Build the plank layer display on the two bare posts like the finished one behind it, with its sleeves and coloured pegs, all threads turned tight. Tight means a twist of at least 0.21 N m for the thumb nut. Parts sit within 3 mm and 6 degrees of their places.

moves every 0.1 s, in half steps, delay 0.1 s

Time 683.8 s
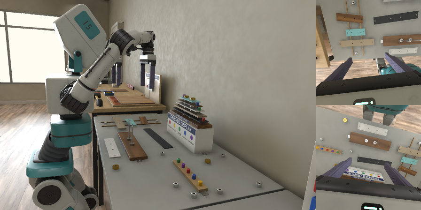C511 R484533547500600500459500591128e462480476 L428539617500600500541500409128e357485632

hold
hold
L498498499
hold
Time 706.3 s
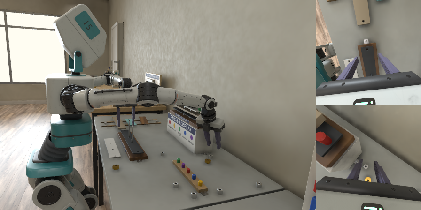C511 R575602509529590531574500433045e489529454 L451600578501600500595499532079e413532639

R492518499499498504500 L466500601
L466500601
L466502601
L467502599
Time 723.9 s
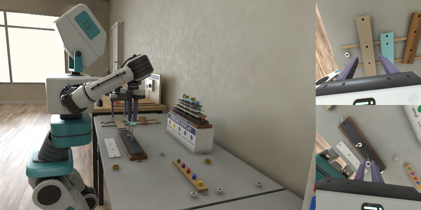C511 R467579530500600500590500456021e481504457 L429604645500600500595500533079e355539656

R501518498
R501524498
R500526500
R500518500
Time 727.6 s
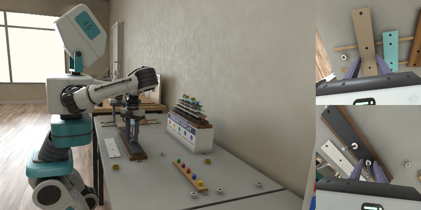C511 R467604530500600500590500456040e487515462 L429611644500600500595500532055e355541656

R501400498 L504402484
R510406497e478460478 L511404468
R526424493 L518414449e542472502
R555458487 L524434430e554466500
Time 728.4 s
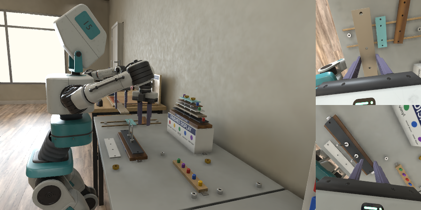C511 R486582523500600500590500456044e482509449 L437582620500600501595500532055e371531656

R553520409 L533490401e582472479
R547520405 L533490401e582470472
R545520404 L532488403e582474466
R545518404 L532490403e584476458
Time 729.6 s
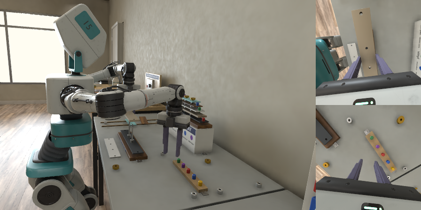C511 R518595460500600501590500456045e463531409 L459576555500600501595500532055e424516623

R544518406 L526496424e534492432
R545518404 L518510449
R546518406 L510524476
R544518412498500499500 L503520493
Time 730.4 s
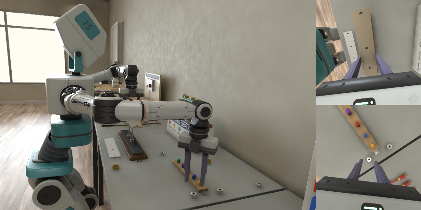C511 R535604423500600500590501456045e462535408 L464579539500600500595500532055e433516608

hold
hold
hold
hold
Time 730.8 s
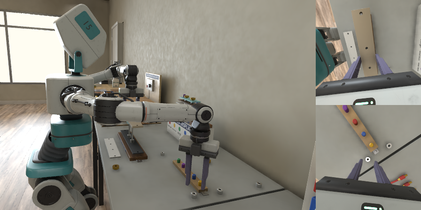C511 R536606423500600500590500456045e462536408 L464579540500600500595500532055e433516608

hold
hold
L500500500
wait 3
L500504500
L500512500
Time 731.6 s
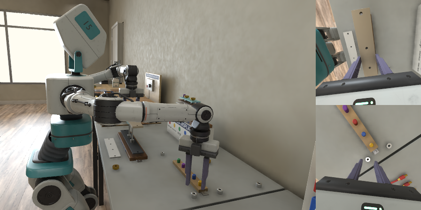C511 R536606423500600500590500456045e462536408 L464579540500600500595500532055e433516608

L498520499
L498522499
L500514500
hold
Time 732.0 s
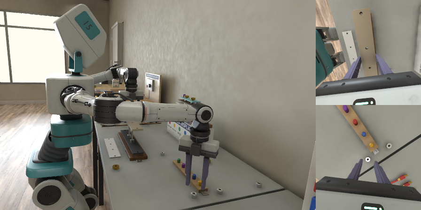C511 R536606423500600500590500456045e462536408 L464583540500600501595500532055e433518608

hold
hold
L498502499508500497500
L497506497514500493500
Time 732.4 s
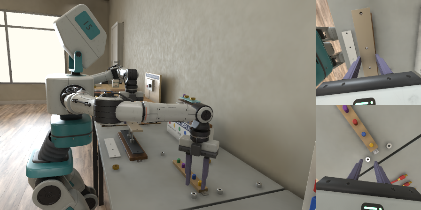C511 R536606423500600500590500456045e462536408 L464584540500600501595499532055e433518608

L498512495510500496500
L497518497
L498520499491500505500
L500514500484500507500
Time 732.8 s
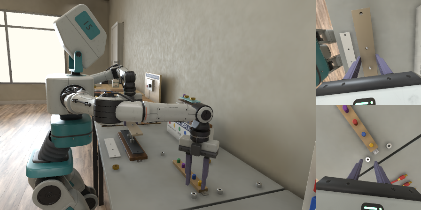C511 R536606423500600500590500456045e462536408 L464587540503600507595495531055e434517605

L500506500487500506500
hold
hold
R499524504 L500526500
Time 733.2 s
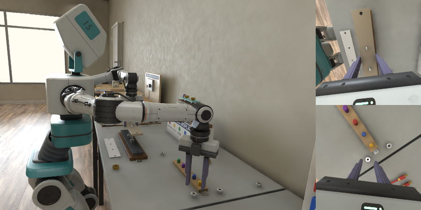C511 R536606423500600500590500456045e462536408 L464589540500600500595500532055e434521609

R498544506 L499556502
R499548504e503500503 L500566500
R499540502 L500560500
R500524500 L498540499
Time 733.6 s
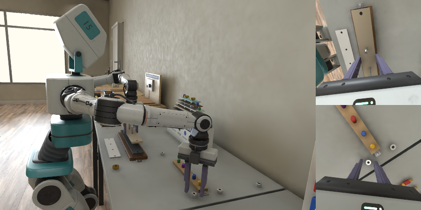C511 R535615423500600500590500456045e463536408 L464601540500600500595500532055e435526609

R498514499 L500518500
R500506500
hold
hold
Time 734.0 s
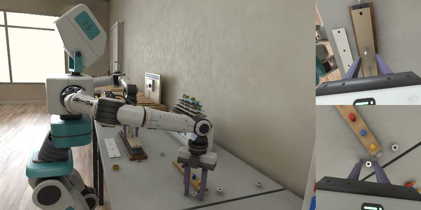C511 R535618423500600500590500456045e463537408 L464605540500600500595500532055e436529609

R500498500500500500460 L500500500500500500518
R500498500500500500460
R500500500500500500460
R500500500500500500463
hold
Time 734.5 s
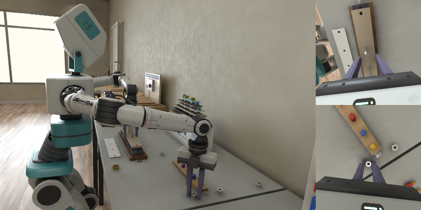C511 R535617423500600500590500456021e463537408 L464605540500600500595500532063e436529609

hold
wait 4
R497468503 L497476507
R491436512 L493454519
R477426536500498500500 L480460544
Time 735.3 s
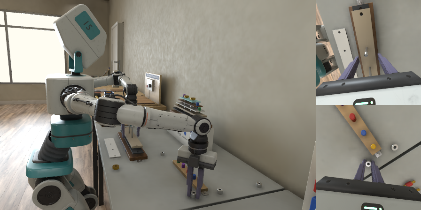C511 R535615424500600500590500456021e462537408 L464603540500600500595500532073e435528609

R464434557499496502500 L470482570500500500471
R453450574499494502500 L463496588
R447466584502494501500 L460500594
R443474589502494501500 L458502595e432498578
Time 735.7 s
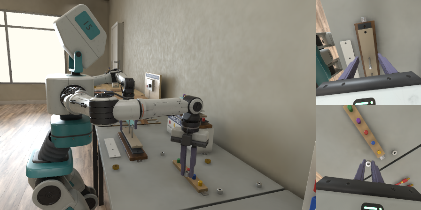C511 R528601435501600499591499459021e459536405 L458598554501600500595499532066e427525623

R443476589501494503500 L456504594
R443476589501494503500 L454504594
R443478589501494503500 L452504593501498503500
R443478589501494503500e517474516 L450504592502496501500
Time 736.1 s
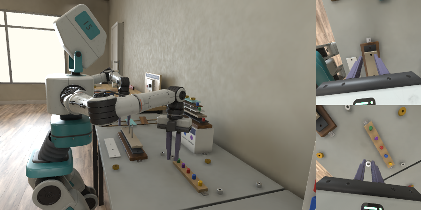C511 R515595455501600499593499463021e459535406 L448598576501600500595499532044e410526641

R444476587502494501500 L448504591502492501500
R445474588502494501500 L445504590501490503500
R443476589501494503500 L444506587501488503500
R443478589501494503500 L444506587502488501500
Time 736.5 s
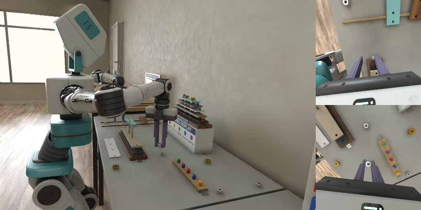C511 R503589474501600500594499467021e464529410 L436599596500600500593500537044e387530653

R443476589502494501500e535460548 L442506587502488501500
R445476588502494501500e533454556 L438506585502488501500
R445476588502492501500e533454563 L438506585502488501500
R444476587502492501500 L439506583502488501500
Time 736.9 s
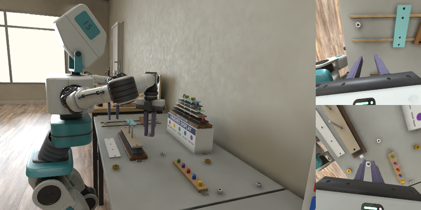C511 R490584494500600499596500471021e472520422 L423600615500600500589500545044e360535656

R444476587502494501500 L441506584502488501500
R444476587502494501500 L442506580500490500500
R445476588502494501500e517456587 L448508570499492502500
R448478582500494500500e511458586 L465518549501494503500
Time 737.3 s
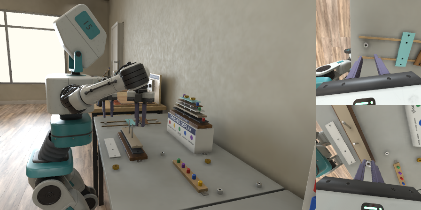C511 R478579514500600500597500477021e479510439 L410602633501600500585499552044e337541651

R454484572e506468576 L483526526502496501500
R470504548502496501500e505488552 L494518510
R485522526e507502526
R496518511
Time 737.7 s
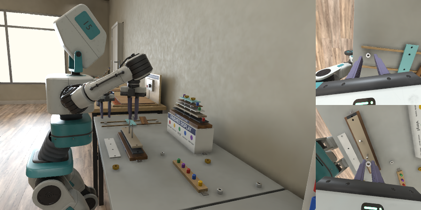C511 R468576529501600499598499480021e481503456 L405606641500600500583500555044e330543648

R499506502
hold
hold
hold
hold
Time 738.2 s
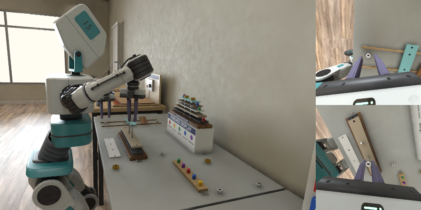C511 R467579530500600500598500481021e481504457 L405606640500600500583500555044e330543648

R500508500
R501518498
R501526498
R500526500
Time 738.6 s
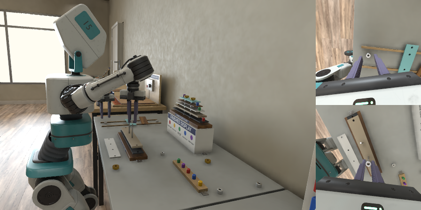C511 R467581530500600500598500481021e482505457 L405606640500600500583500555044e330543648

R500516500
R500506500
hold
hold
R500522500 L501524498
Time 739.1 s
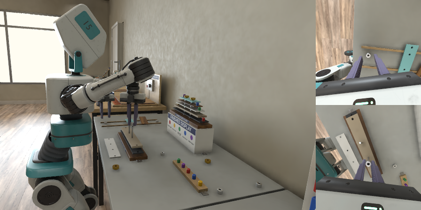C511 R467584530500600500598500481021e483506457 L405606640500600500583500555044e330543648

R500544500 L501546496
R500552500 L501548498
R500550500 L500540500
R500550500 L500526500
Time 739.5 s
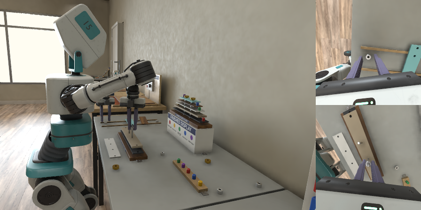C511 R467592530500600500598500481021e484510459 L405614640500600500583500555044e330543648

R500548500e507514509 L500514500
R500534500
R500516500
hold
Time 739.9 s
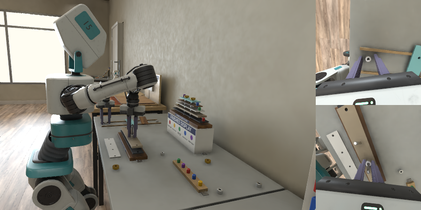C511 R467602530500600500598500481021e486513461 L405617640500600500583500555044e331543648

L500500500
R500502500499500502519 L500500500500500500460
L500500500500500500460
L500500500500500500460
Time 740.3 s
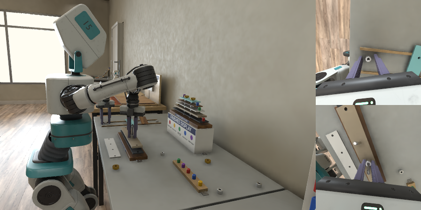C511 R467602530500600500598500481021e486514461 L405617640500600500583500555044e330543648

hold
L500500500500500500476
hold
hold
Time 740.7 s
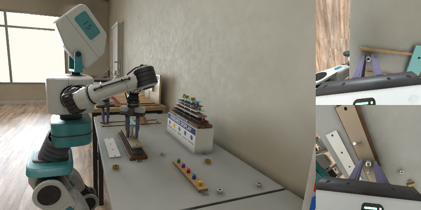C511 R467602530500600500598500481040e486514461 L405617640500600500583500555021e330543648

hold
R499472497 L501468498
R499448493 L505436493
R495454474501492498500 L512416481
R493472454500484500539 L520412467499498502500
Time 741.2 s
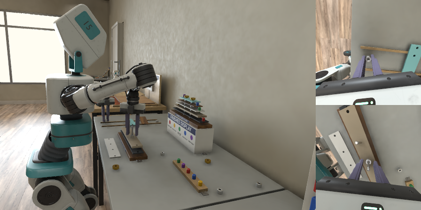C511 R467597529500600500598500481040e485511459 L405610639501600500583499555021e330542648

R498490428500476500500 L531420450499492502500
R505502412500468500500 L542436433500486500500
R517510410499464502500e472530398 L549454420500484500500e589464525
R532514414497466501500 L551468415499484502500e600454520
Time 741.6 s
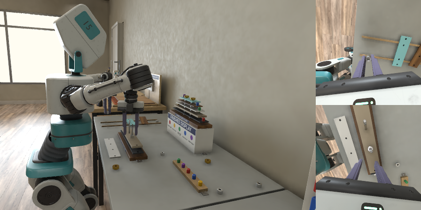C511 R467593515500600501600500499059e482514442 L412593629500600501580499560021e342539653

R547518424498466499500 L554476414498486499500
R559520433498468499500 L555482412498486499500
R555518449498474499500 L555484410498484499500
R542514465498480499500 L555482410498484499500e608456483
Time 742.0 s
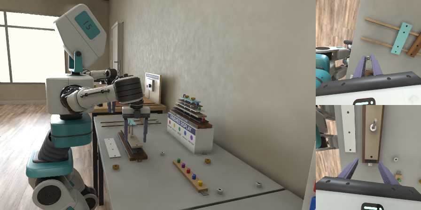C511 R476597498500600501597500524079e474523423 L424587610500600501573499569021e366529656

R524508484 L555482412498486499500e606456471
R508502497 L554480414498486499500e602460461
R502500501500500500500 L555482412499486497500e599464451
L555482412499486497500e591466446
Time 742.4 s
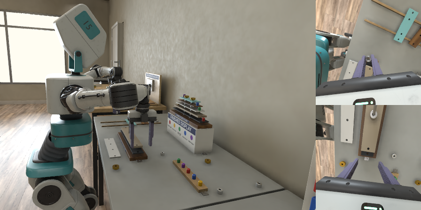C511 R482599493500600500594500533079e472526419 L436583590499600501564500577021e391520649

L555480412498486499500e585468439
L555480412498484499500
L554482414499484497500
L554482414499486497500
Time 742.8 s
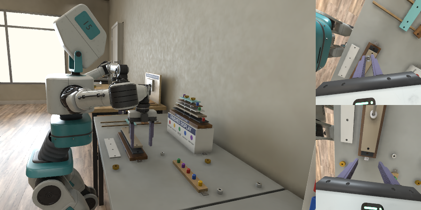C511 R482599493500600500594500533079e472526419 L448579570499600501555500584021e411512635

L552484419498488499500
L545490430498488499500
L529506454499492497500
L515522478
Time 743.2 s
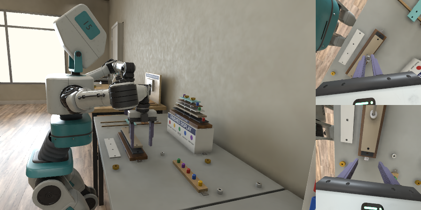C511 R482599493500600500594500533079e472526419 L459576552499600501546500589021e424509618

L505520493
L501508498
hold
hold
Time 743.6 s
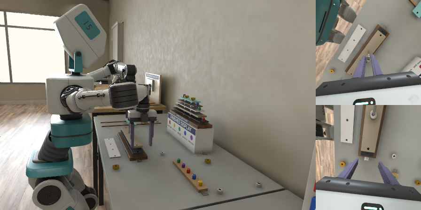C511 R482599493500600500594500533079e472526419 L461579549500600500545500589021e426510616

L499508502
L499516502
L502524501
L502526501
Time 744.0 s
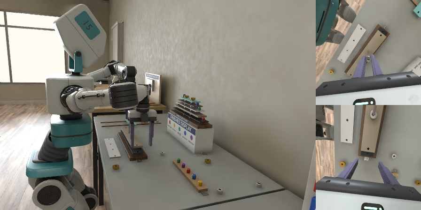C511 R482599493500600500594500533079e472526419 L461581549500600500545500589021e426511616

L500516500
hold
hold
L500522500e503502499
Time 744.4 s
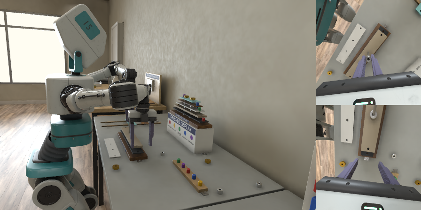C511 R482599493500600500594500533079e472526419 L461584549500600500545500589021e427513616

L500544500
L500552500
L500550500
L500550500
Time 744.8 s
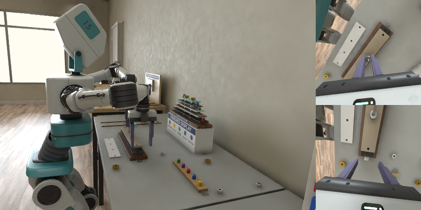C511 R482599493500600500594500533079e472526419 L461593549500600500545500589021e428515616

L500548500
L500534500
L500516500500500500519
hold
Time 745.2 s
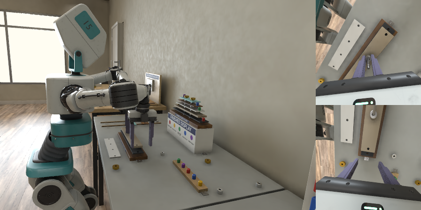C511 R482599493500600500594500533079e472526419 L461602549500600500545500589021e430520616

hold
hold
L500494500
L500466500
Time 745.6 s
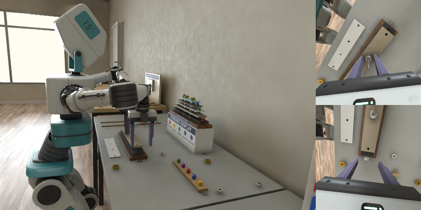C511 R482599493500600500594500533079e472526419 L461602549500600500545500589040e430520616

L500434500
L499412502
R497496501 L502406505500498500500
R491476507 L507426520500492500500
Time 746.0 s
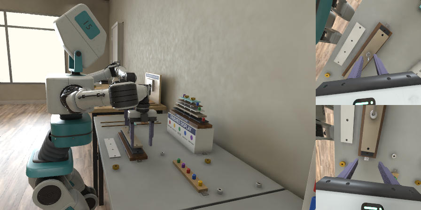C511 R482599493500600500594500533079e472526419 L461587550500600500545500589040e428515617

R483460517 L515454538499484497505
R460470536 L526484564498474495500
R438488553 L533506584497468492500
R425502563e533460569 L534516593497464490500
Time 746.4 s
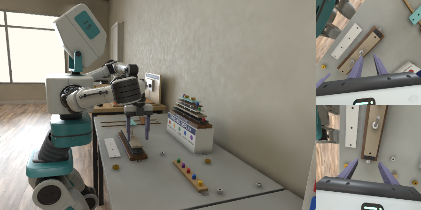C511 R475593499500600500594500533079e474522422 L465578560504600499530500595044e422510622

R422508566e533458584 L536516594498464488500e457508548
R420510565e531462594 L536514594500464489500
R419510567 L536512594502464490500
R419508567 L538514595502464490500
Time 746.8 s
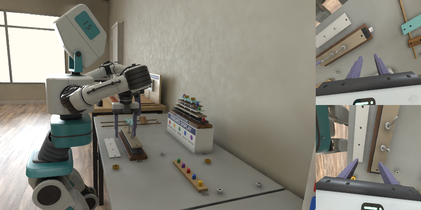C511 R458594513501600499594500533079e481513441 L473582581512599500503500600045e413513633

R422512566 L537516597502464490500
R429524560 L535514596502464490500
R441538550e500496601 L536512594502464490500
R464548531 L535514596504464491500
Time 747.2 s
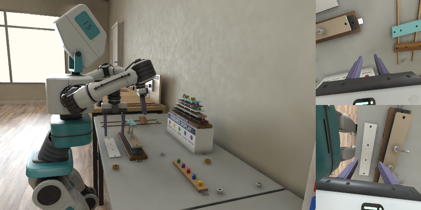C511 R442599527500600499594500533079e484508467 L481585603518598505475500597045e407517640

R486548514 L535514596504464489500
R496530505 L535514596506464490500
L535514596506464491500
L535514596506464491500
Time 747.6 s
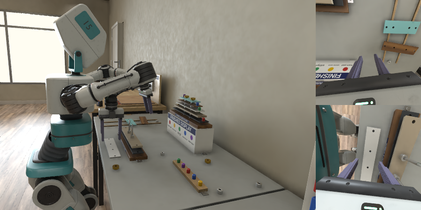C511 R439607529500600500594500533079e485511478 L489588624522597514449500586045e404520643

L534514598507464492500
L534512598507464492500e516508491
L533512595507464492500e523504486
L532512597509464493500e529510481
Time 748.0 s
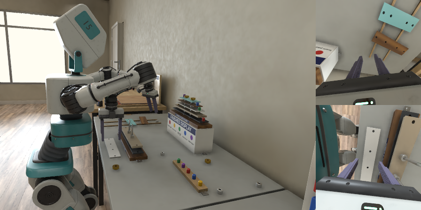C511 R439607530500600500594500533079e485511478 L497592646522595524427500568045e407522642

L531516594509464493500
L526526579509470493500
L521536560509476495500
L514546536505486498500
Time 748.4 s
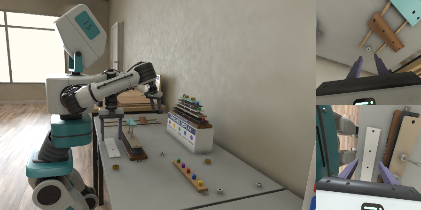C511 R439607530500600500594500533079e485511478 L503596665519592535412500548045e414526637

L507550514
L501532503
L500510500
hold
